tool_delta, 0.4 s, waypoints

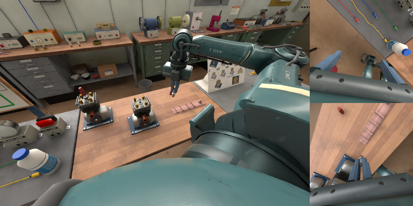R 93 312 404, 0 100 0, 92 0 -39, 8. L -532 238 -57, 0 100 -1, 61 0 79, 110. Base. Head -40 45. Camera 497, 0 71 71, 100 0 0

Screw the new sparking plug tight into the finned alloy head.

R443437460500499412498 L500500500
